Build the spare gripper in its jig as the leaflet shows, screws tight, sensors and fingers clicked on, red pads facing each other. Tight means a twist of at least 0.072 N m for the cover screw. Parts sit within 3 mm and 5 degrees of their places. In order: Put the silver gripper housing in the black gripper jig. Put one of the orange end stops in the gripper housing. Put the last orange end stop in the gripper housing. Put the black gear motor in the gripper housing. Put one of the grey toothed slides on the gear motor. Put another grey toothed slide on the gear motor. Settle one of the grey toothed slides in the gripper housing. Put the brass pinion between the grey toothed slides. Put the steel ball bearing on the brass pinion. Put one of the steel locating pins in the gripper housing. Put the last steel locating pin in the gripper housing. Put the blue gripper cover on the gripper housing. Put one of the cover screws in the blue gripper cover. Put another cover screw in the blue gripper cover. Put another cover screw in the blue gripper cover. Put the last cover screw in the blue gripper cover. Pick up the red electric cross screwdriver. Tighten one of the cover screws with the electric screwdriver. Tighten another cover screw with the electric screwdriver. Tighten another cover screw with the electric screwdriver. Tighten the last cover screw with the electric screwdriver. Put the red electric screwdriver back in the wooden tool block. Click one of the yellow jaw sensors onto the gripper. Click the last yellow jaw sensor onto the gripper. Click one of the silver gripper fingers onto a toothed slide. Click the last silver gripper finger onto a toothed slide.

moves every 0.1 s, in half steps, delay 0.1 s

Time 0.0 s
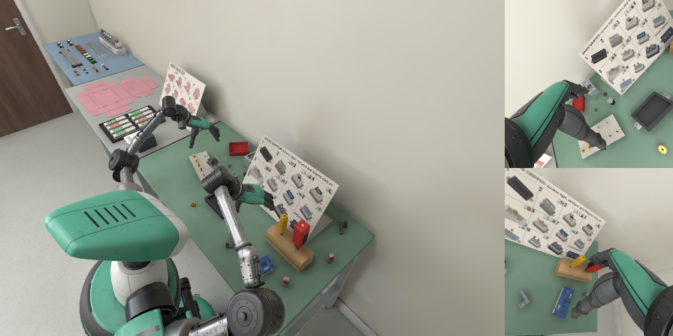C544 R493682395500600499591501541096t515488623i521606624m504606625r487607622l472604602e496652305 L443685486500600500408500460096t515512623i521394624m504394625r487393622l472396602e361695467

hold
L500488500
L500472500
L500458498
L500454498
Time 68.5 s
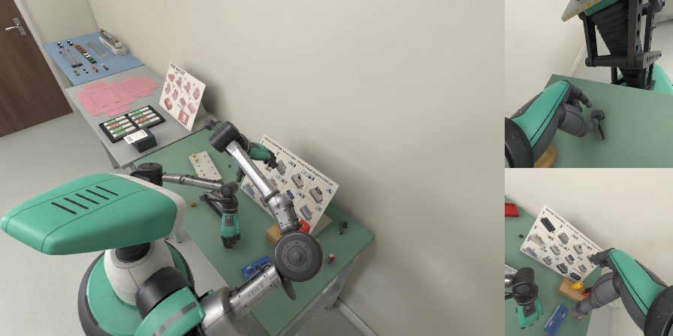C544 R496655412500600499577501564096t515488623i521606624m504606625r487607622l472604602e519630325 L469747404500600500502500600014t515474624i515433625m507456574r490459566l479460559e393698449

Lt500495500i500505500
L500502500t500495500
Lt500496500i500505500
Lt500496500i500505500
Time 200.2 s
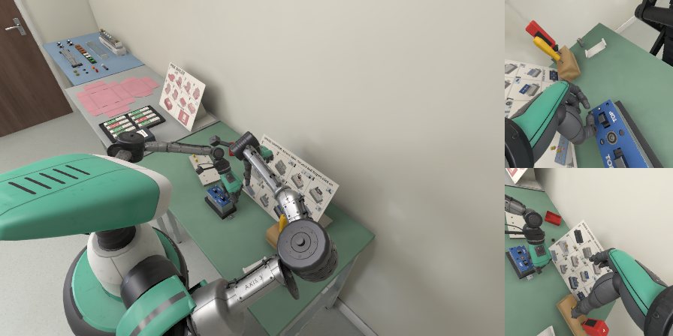C544 R496665422500600500537500593096t515488623i521606624m504606625r487607622l472604602e520615320 L471738450497600497436500577006t517469607i518440608m507456566r490458559l478459553e383663453

L498470504502498500500i500498500m500500506
L490462522502486500500m500500505r500500502l501500502
L477470552500470500500r500500502l500500502
L463482582500456498500r500500502
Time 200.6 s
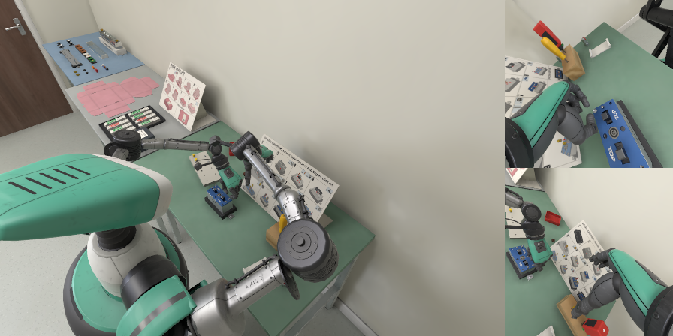C544 R496665422500600500537500593096t515488623i521606624m504606625r487607622l472604602e520615320 L468732455498600498428500570006t518468607i518438608m507456573r490459562l478460557e378660453

L455492598500446498500r500500502
L451498606502442498500r500500502l501500501
L451500608502440500500r500500502
L451498606502440500500e468484492
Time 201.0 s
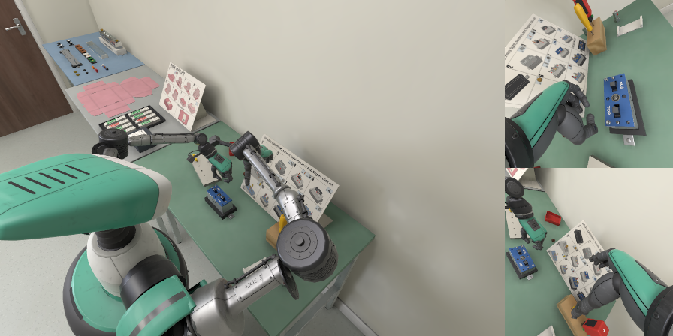C544 R496665422500600500537500593096t515488623i521606624m504606625r487607622l472604602e520615320 L460731475499600498408500539006t518468607i518438608m507456574r490459565l479461559e369659451

L451498606502440498500r500501501e474484494
L451502606502440498500
L453510604502440500500
L455518600504442500500
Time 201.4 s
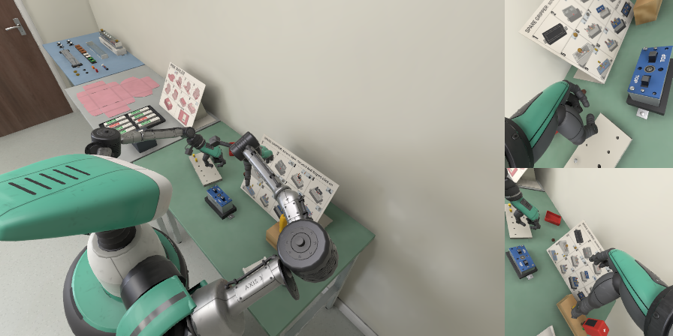C544 R496665422500600500537500593096t515488623i521606624m504606625r487607622l472604602e520615320 L448732501501600498401501489006t518468607i518438608m507456574r490460566l479461559e364657450

L457530596504442500500
L461540588504444500500
L465542580504450500500
L471542566504458500500
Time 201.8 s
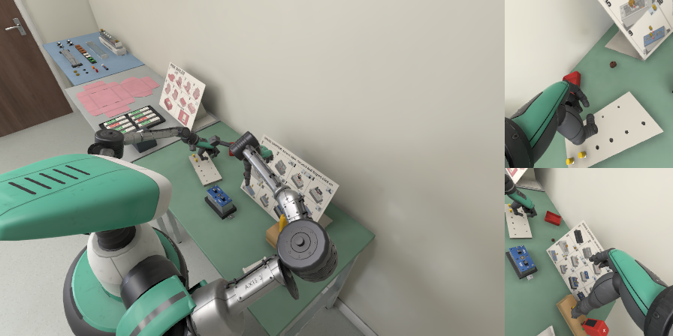C544 R496665422500600500537500593096t515488623i521606624m504606625r487607622l472604602e520615320 L440739520502600500413501450006t518468607i518438608m507456574r490460566l479461559e367659451

L478542550502468500500
L486538532502478500500
L494534516
L500526504
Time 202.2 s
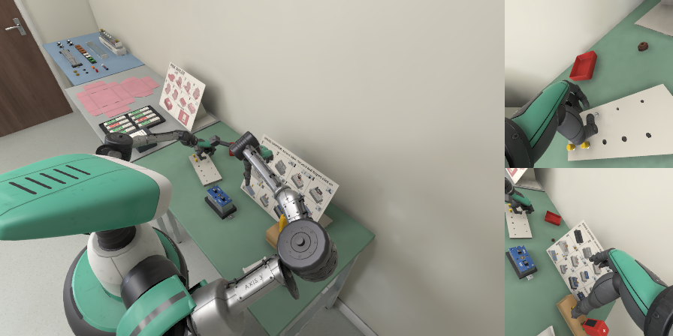C544 R496665422500600500537500593096t515488623i521606624m504606625r487607622l472604602e520615320 L436746528502600500423502436006t518468607i518438608m507456574r490460566l479461559e372663451

hold
hold
L500500498
hold
L500502500
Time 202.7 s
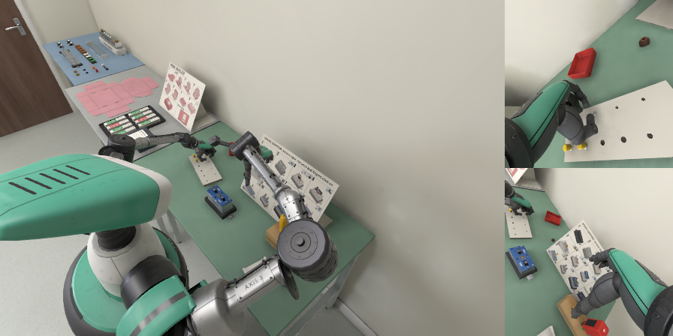C544 R496665422500600500537500593096t515488623i521606624m504606625r487607622l472604602e520615320 L436749528502600501423502436006t518468607i518438608m507456574r490460566l479461559e374665451

L502506500e508496502
L502508498500500502500e510498504
L502508500
L500510500
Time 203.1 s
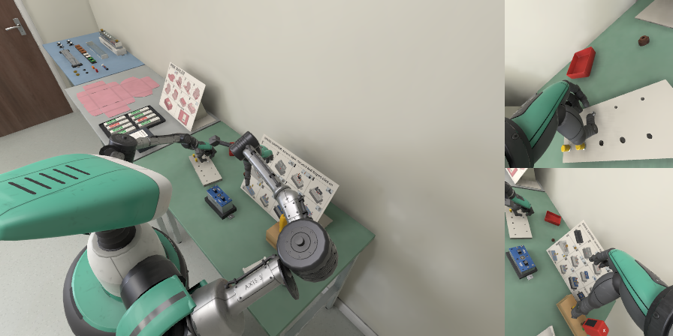C544 R496665422500600500537500593096t515488623i521606624m504606625r487607622l472604602e520615320 L436750528501600501423501436006t518468607i518438608m507456574r490460566l479461559e375665452

L500508500498500502500
L500508500
L500508500
L498510500
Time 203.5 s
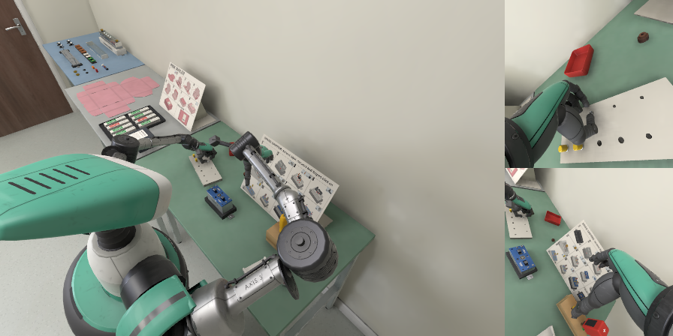C544 R496665422500600500537500593096t515488623i521606624m504606625r487607622l472604602e520615320 L436752528500600500423500436006t518468607i518438608m507456574r490460566l479461559e377666451

L500510500
L500510500
L500510498
L500508498
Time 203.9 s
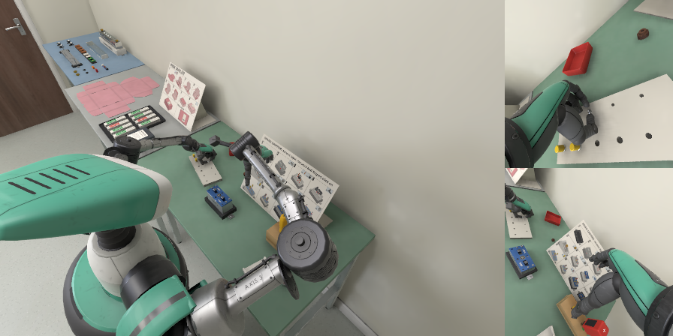C544 R496665422500600500537500593096t515488623i521606624m504606625r487607622l472604602e520615320 L436754529500600500423500436006t518468607i518438608m507456574r490460566l479461559e378668451

L500500500
hold
hold
hold
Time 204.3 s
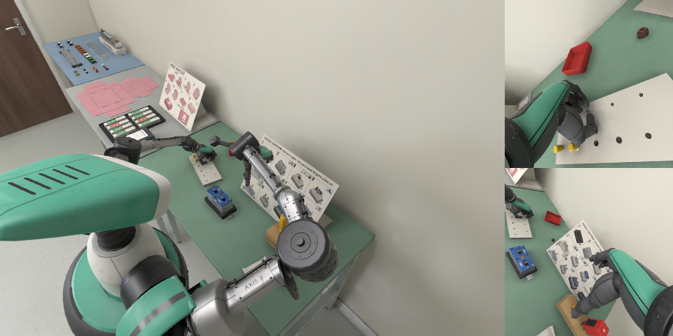C544 R496665422500600500537500593096t515488623i521606624m504606625r487607622l472604602e520615320 L436755528500600500423500436006t518468607i518438607m507456574r490460566l479461559e378668451

hold
Li499499501
hold
L500498500
L502494502
L502494504
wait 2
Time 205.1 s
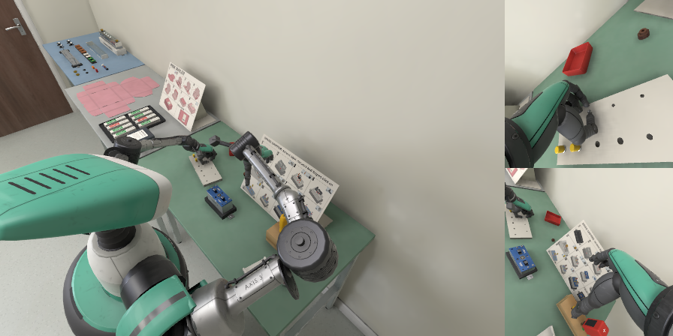C544 R496665422500600500537500593096t515488623i521606624m504606625r487607622l472604602e520615320 L437754529500600500423500436007t518468607i518437608m507456574r490460566l479461559e378668451

Li500501500
Lt500495500i501506500
hold
Li501506500
Li501506500
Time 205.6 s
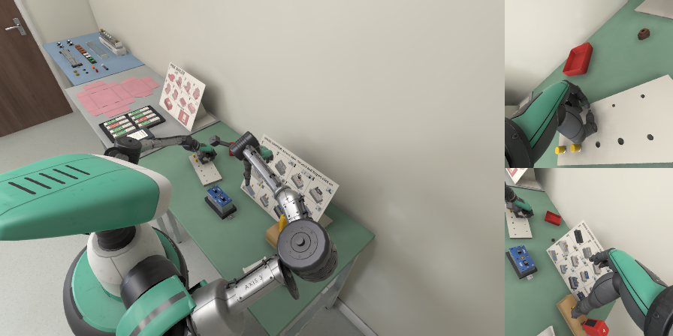C544 R496665422500600500537500593096t515488623i521606624m504606625r487607622l472604602e520615320 L437754529500600500423500436001t518465607i518441608m507456574r490460566l479461559e378668451

Li500503500
Lt500502499i500502498
Lt500499498i500503497m500500497r500500498l500500498
Lr500500497
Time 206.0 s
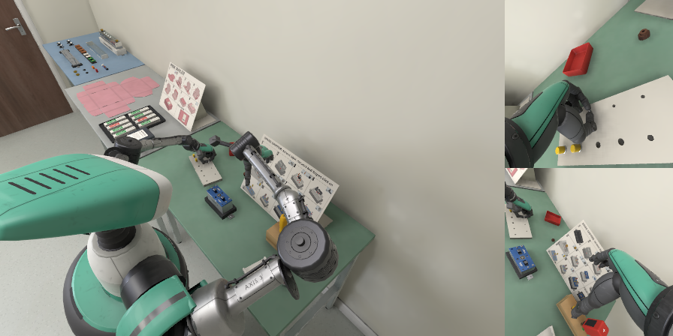C544 R496665422500600500537500593096t515488623i521606624m504606625r487607622l472604602e520615320 L437754529500600500423500436000t518465607i519445609m507456574r490460566l479461559e378668451

Lt500496498i500503499m500500497r500500497l501500497
L500496500m500500497r500500497
L500494500m500500497r500500497l501500498
L500494500i501504499m500500497r500500497l500500498
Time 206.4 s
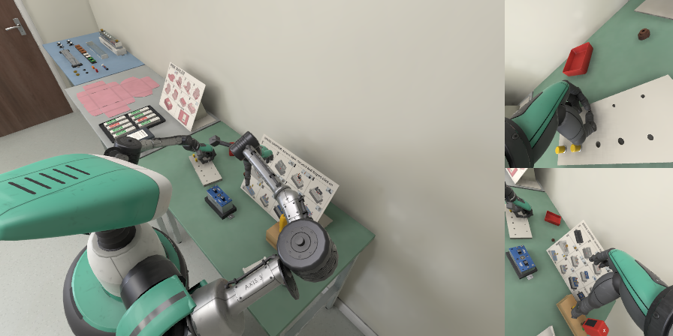C544 R496665422500600500537500593096t515488623i521606624m504606625r487607622l472604602e520615320 L437754529500600500423500436000t517465606i519446608m507456570r490460562l479461556e378667451

Lm500500497r500500497l500500498
Lm500500497r500499498l500499498
hold
hold
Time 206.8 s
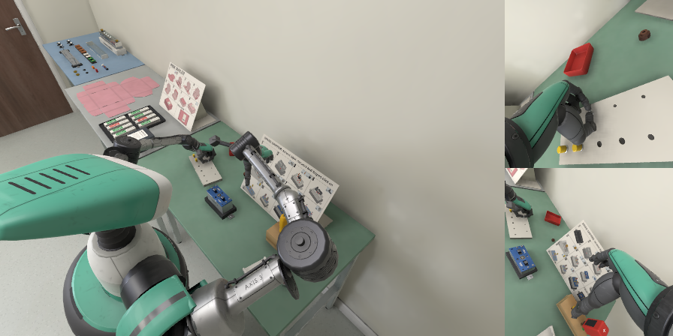C544 R496665422500600500537500593096t515488623i521606624m504606625r487607622l472604602e520615320 L437753529500600500423500436000t517465606i519446608m507456566r490460559l479460554e378667451

L500494498r500499499l500499499
L500486498
L500472498
L502456492500502500500m500499499r499499499
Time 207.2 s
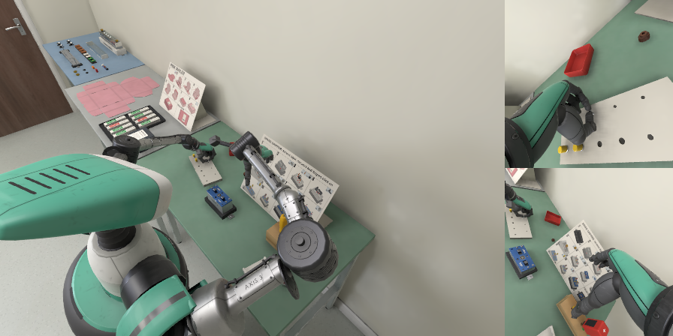C544 R496665422500600500537500593096t515488623i521606624m504606625r487607622l472604602e520615320 L437751529500600500423500436000t517465606i519446608m507456565r490459558l478459553e376665452

L510440468500512500500
L519432442500524500500
L525428422498532500500
L529426410498538500500
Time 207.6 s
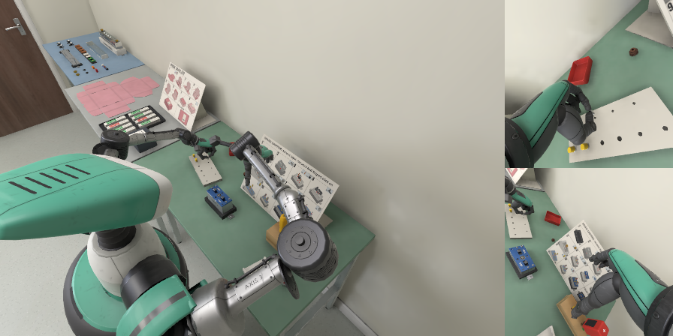C544 R496665422500600500537500593096t515488623i521606624m504606625r487607622l472604602e520615320 L439740522500600501418500443000t517465606i519446608m507455564r490458557l478459552e368659451

L533434400496540498500
L537448394496540498500
L539468388496540500500
L539484382496542500500t501496499
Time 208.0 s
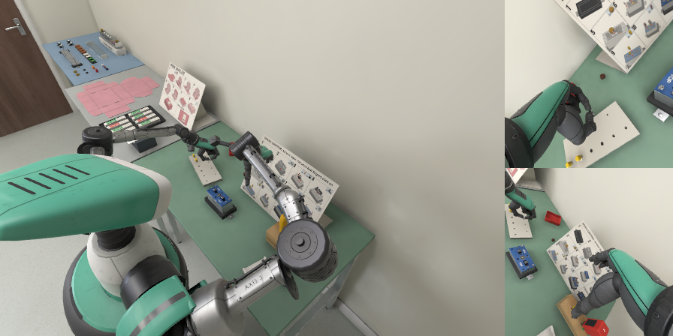C544 R496665422500600500537500593096t515488623i521606624m504606625r487607622l472604602e520615320 L445727502501600500405501469000t517465606i519446609m507455564r490458557l478459552e357653448

L539496380496542500500
L541502380496540500500
L541510382496538500500e510500506
L539516384496538500500e516502508
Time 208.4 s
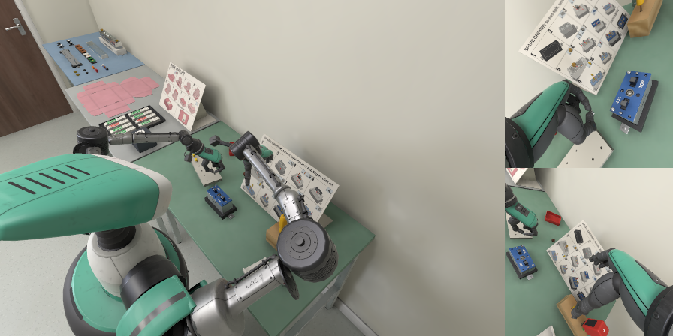C544 R496665422500600500537500593096t515488623i521606624m504606625r487607622l472604602e520615320 L453725476500600499400500498000t518464607i519446609m507455564r490458557l478459552e355653447

L537518394498536500500e522506510
L531522404498532500500
L525522422498526500500
L519522440498520500500
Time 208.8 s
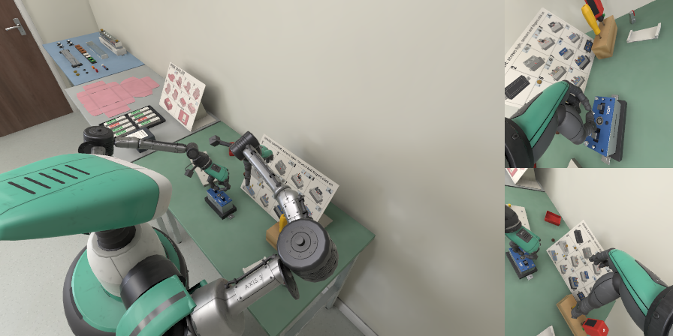C544 R496665422500600500537500593096t515488623i521606624m504606625r487607622l472604602e520615320 L461729451499600498404500527000t518464607i519446609m507455564r490458557l478459552e361655449

L512526462498514500500
L504528484
L500518496
hold
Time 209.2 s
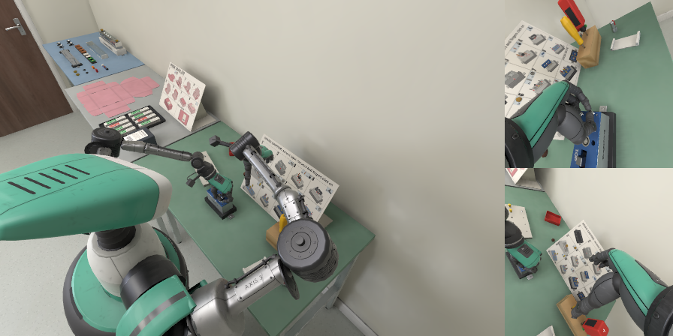C544 R496665422500600500537500593096t515488623i521606624m504606625r487607622l472604602e520615320 L463735444499600497406500534000t518464607i519446609m507455564r490458557l478459552e364657450

hold
hold
L502502502
L502504504
hold
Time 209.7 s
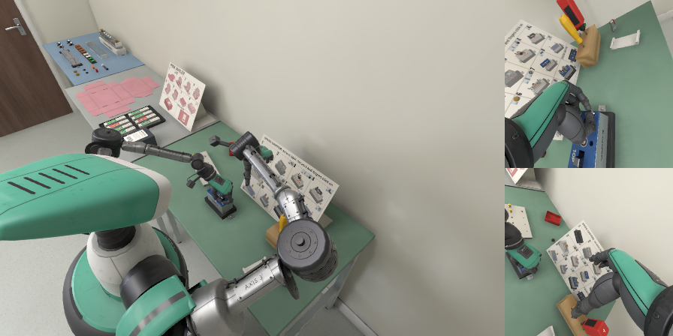C544 R496665422500600500537500593096t515488623i521606624m504606625r487607622l472604602e520615320 L463735444499600497406500534000t518464607i519446609m507455564r490458557l478459552e364657450

hold
hold
L498500500
hold
L498502500
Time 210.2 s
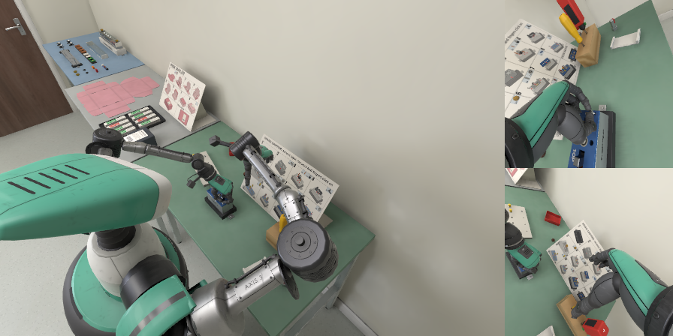C544 R496665422500600500537500593096t515488623i521606624m504606625r487607622l472604602e520615320 L463736445499600497406500534000t518464607i519446609m507455564r490458557l478459552e364657450

L500504500
L500504502
L500506500
L498508500
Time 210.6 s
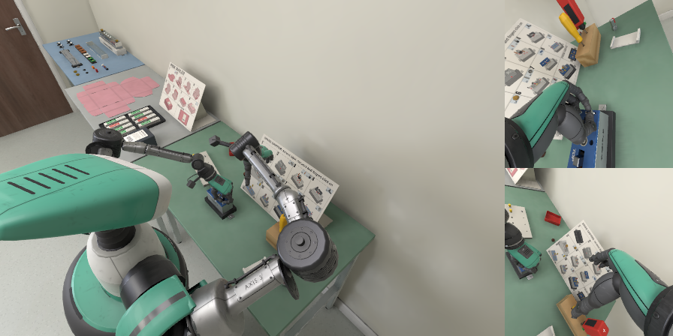C544 R496665422500600500537500593096t515488623i521606624m504606625r487607622l472604602e520615320 L463736445499600497406500534000t518464607i519446608m507455564r490458557l478459552e364657450

L500500500
L500498500
hold
hold
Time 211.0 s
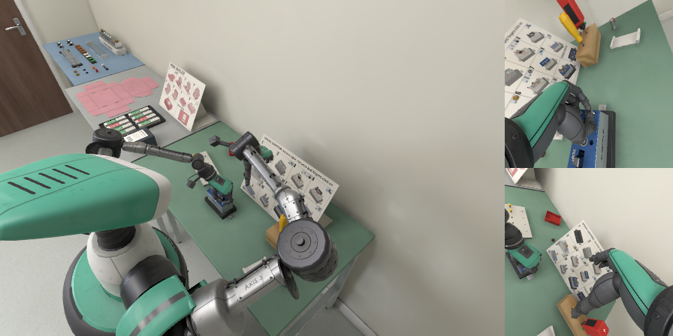C544 R496665422500600500537500593096t515488623i521606624m504606625r487607622l472604602e520615320 L463736445499600497406500534000t518465607i519446608m507455564r490458557l478459552e364657450

hold
Lt502496498i500504498
hold
L498500500
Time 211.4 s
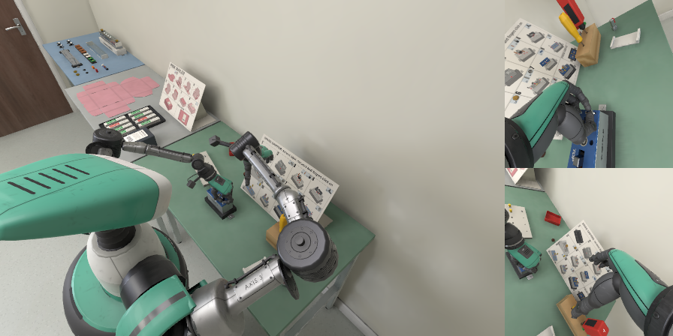C544 R496665422500600500537500593096t515488623i521606624m504606625r487607622l472604602e520615320 L463736445499600497406500534000t519465607i519446608m507455564r490458557l478459552e364657450

hold
L498502498
L500504498
L500504500t499497498i500502498m500501501
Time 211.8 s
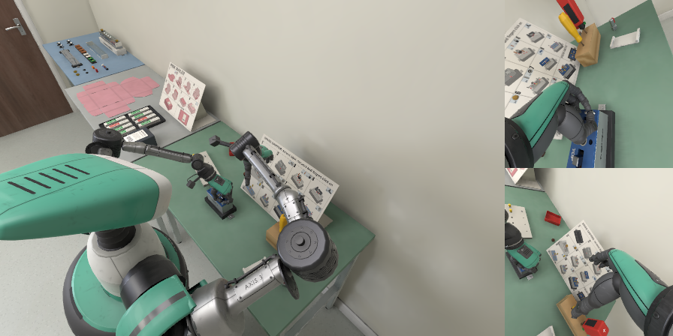C544 R496665422500600500537500593096t515488623i521606624m504606625r487607622l472604602e520615320 L463736445499600497406500534000t519465607i519446608m507455564r490458557l478459552e364657450

L500504500m500501502r500500501l501501501
L500504500m500501503r500500502
L500504498t500498499l501501502
L500504498r500500502
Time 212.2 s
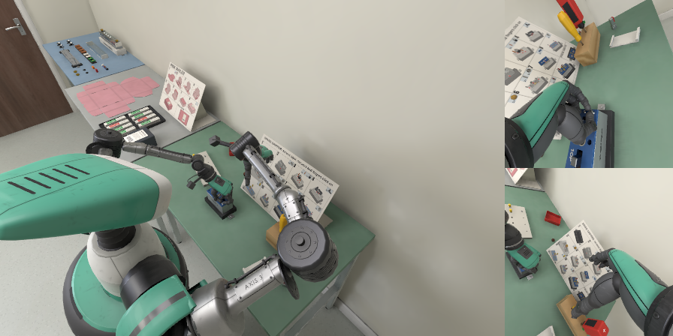C544 R496665422500600500537500593096t515488623i521606624m504606625r487607622l472604602e520615320 L463737445499600497406500534000t518465606i519446608m507456566r490458559l479459553e364658450

Lt499498499l500500501
hold
Lm499500501
Lt500497499
hold
Lt500498500i500501500
Lt500499500i500501500m501500500
L500502500t500501500i500499500
Lt500502500i500498500
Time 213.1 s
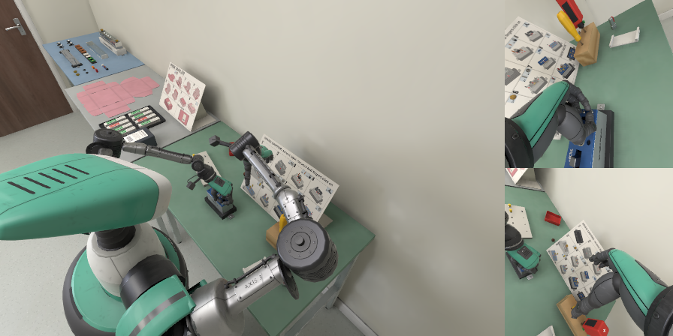C544 R496665422500600500537500593096t515488623i521606624m504606625r487607622l472604602e520615320 L463738444499600497406500534000t517465607i519446608m507456568r490458560l478460555e364658450

Lt500503500i500497500
Lt500504500i499497500
Li499495500m499500501r500500501l500500501
L500498500t501500500m499500503r500501503l500500502
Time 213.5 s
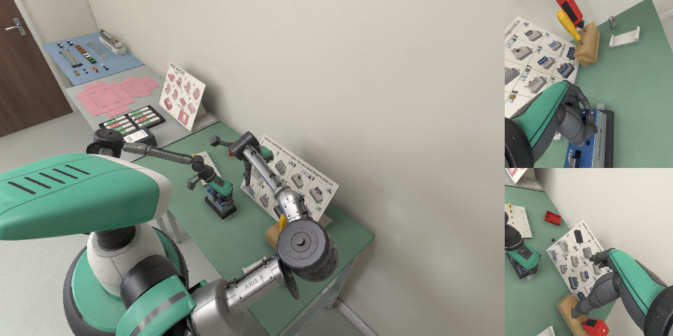C544 R496665422500600500537500593096t515488623i521606624m504606625r487607622l472604602e520615320 L463738444499600497406500534004t517468606i518443608m507456568r490458560l478460555e365658450

L500488500t500499500i499495500m499499503r500502503
L498470504500498500500m500499503r500501503l500500502
L492458520500490500500m500500502r500500502
L483458552500472500500t500501500m500500502r500500502l500500502
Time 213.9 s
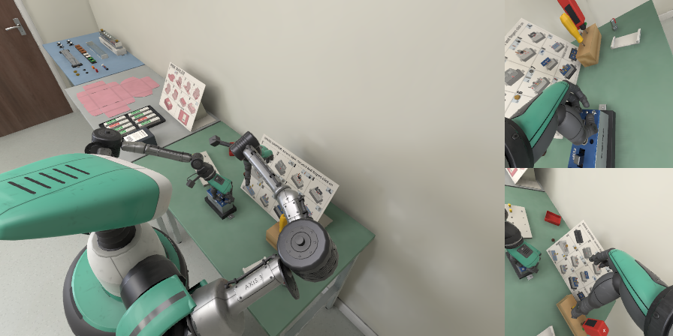C544 R496665422500600500537500593096t515488623i521606624m504606625r487607622l472604602e520615320 L462733446499600497405500531006t518468606i518437608m506456572r490460564l478460557e362656450

L471464582500456500500m500500502r500500502
L463470602500446500500m500500502
L459476610502442500500l501501501
L459482614502440500500
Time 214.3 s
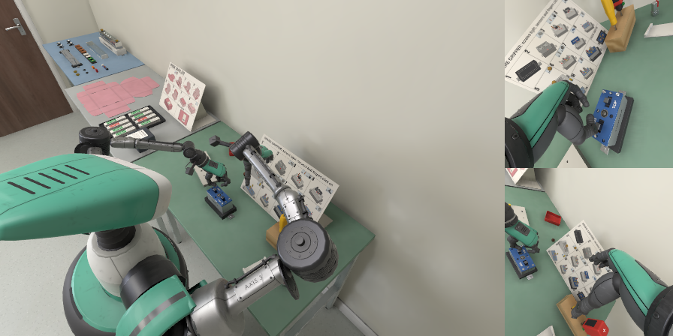C544 R496665422500600500537500593096t515488623i521606624m504606625r487607622l472604602e520615320 L456727464500600497400500500007t518469606i518437608m506456574r490460566l478460559e356653447

L459488616502438500500
L459494616502438500500
L459498614502440500500
L459500614502440500500
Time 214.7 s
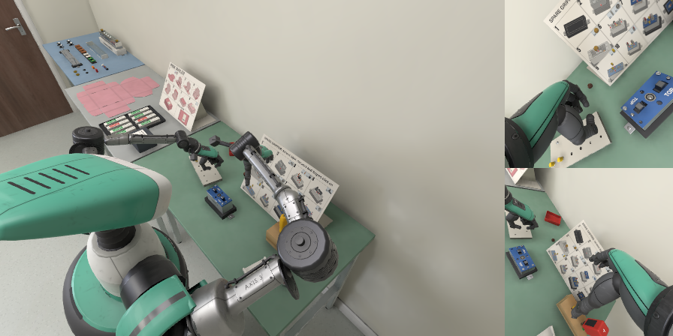C544 R496665422500600500537500593096t515488623i521606624m504606625r487607622l472604602e520615320 L447725492501600498413500451007t518469606i518437608m506456574r490460566l479461559e352652445

L459508614502438500500
L461522610502438502500
L463538604502440502500e546512522
L465552600502440500500
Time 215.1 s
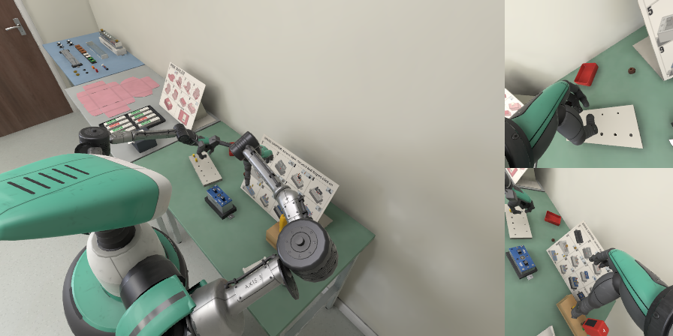C544 R496665422500600500537500593096t515488623i521606624m504606625r487607622l472604602e520615320 L439728513502600498439499420007t518469606i518437608m506456574r490460566l479461559e356653447

L469556594504442500500
L471560582502448502500
L477554570502456502500
L483550554502464502500
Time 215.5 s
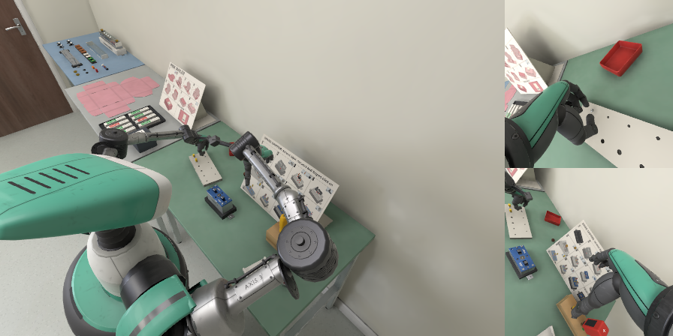C544 R496665422500600500537500593096t515488623i521606624m504606625r487607622l472604602e520615320 L432741534503600499480499402007t518469606i518437608m506456574r490460566l479461559e373660452

L488544536504476502500
L494538516504488502500
L500528504
hold
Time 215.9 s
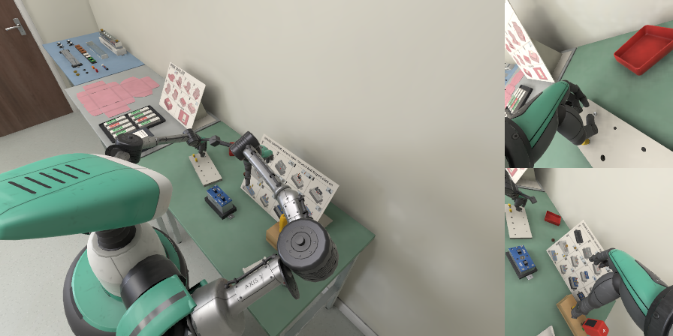C544 R496665422500600500537500593096t515488623i521606624m504606625r487607622l472604602e520615320 L430749539502600500491500400007t518469606i518437608m506456574r490460566l479461559e381666452

hold
hold
L500502500
L498506500
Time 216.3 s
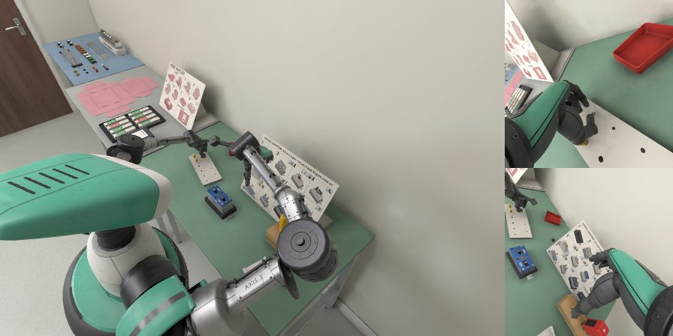C544 R496665422500600500537500593096t515488623i521606624m504606625r487607622l472604602e520615320 L431750539502600501491501400007t518469606i518437608m506456574r490460566l479461559e381666452

L498508500498500502500
L498508500
L500508500500500502500
L500508498
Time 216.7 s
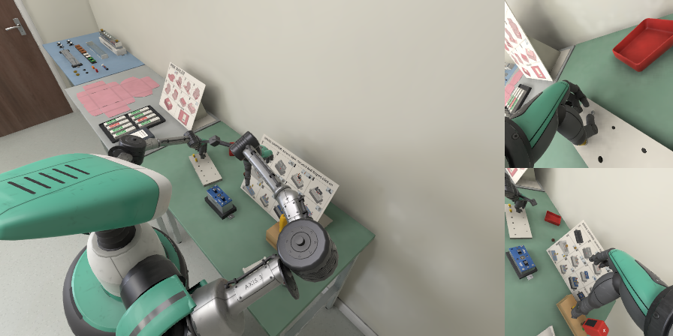C544 R496665422500600500537500593096t515488623i521606624m504606625r487607622l472604602e520615320 L430752539501600500491500400007t518469606i518437608m506456574r490460566l479461559e383667452

L500506500500500502500
L498508500
L500508500
L500510500
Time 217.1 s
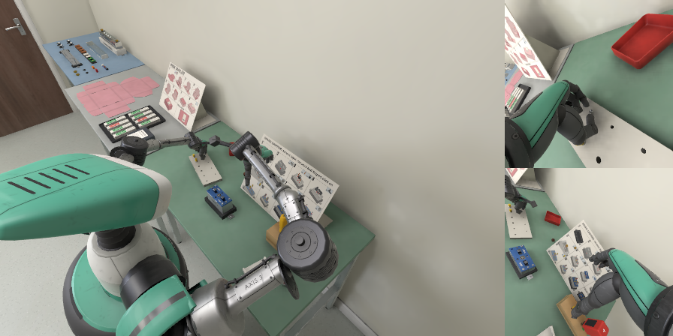C544 R496665422500600500537500593096t515488623i521606624m504606625r487607622l472604602e520615320 L430754539500600500491500400007t518469606i518437608m506456574r490460566l479461559e384668452

L500510500
L500510498
L500508498
L500498500
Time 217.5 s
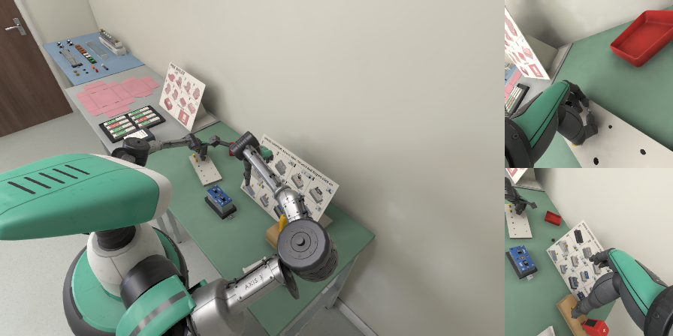C544 R496665422500600500537500593096t515488623i521606624m504606625r487607622l472604602e520615320 L430755539500600500491500400007t518469606i518437607m506456574r490460566l479461559e385669451

Li500501501
L500500500
hold
hold
hold
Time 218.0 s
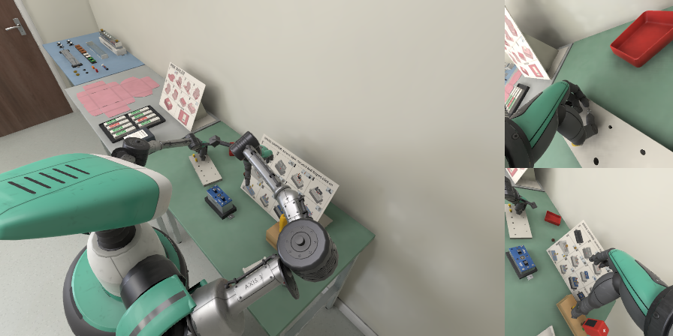C544 R496665422500600500537500593096t515488623i521606624m504606625r487607622l472604602e520615320 L430755539500600500491500400007t518469606i518437608m506456574r490460566l479461559e385669451

L500498500
L500494502
hold
hold
hold
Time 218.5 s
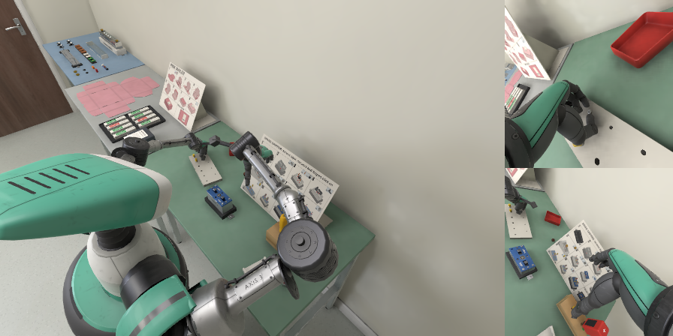C544 R496665422500600500537500593096t515488623i521606624m504606625r487607622l472604602e520615320 L430754540500600500491500400007t518469606i518438608m506456574r490460566l479461559e385669451

Lt500495500i501506500
hold
Li501506499
Li501506499
Lt500499500i500505500
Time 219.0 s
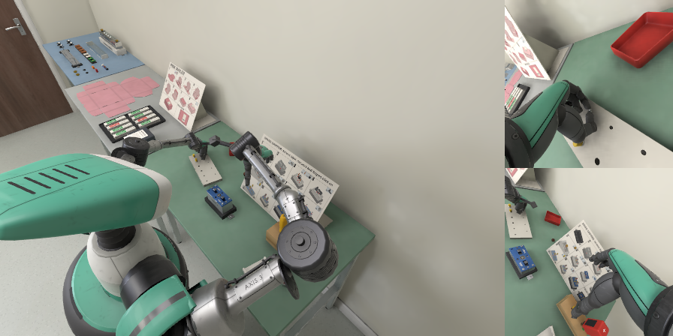C544 R496665422500600500537500593096t515488623i521606624m504606625r487607622l472604602e520615320 L430754540500600500491500400000t518464606i519443608m506456574r490460566l479461559e385669451

Lt500502499i500501499
Lt500499498i500502498m500500498r500500497l500500498
Lt501498498m500500497
Lt501496499i501503499m500500497r500500497l501500497
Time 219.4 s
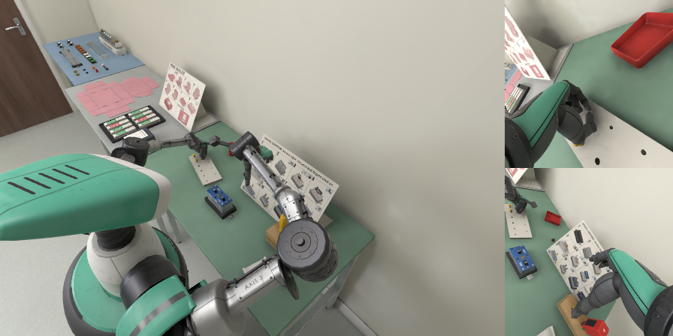C544 R496665422500600500537500593096t515488623i521606624m504606625r487607622l472604602e520615320 L430754540500600500491500400000t517465606i519446607m506456574r490460566l479461559e385669451

L500496500i501504499m500500497r500500497
Lt500497499m500500497r500500497l501499498
L500494500t500496499m500500497r500500497l500500498
Lt500496498i500504498m500500497r500500497l500500498
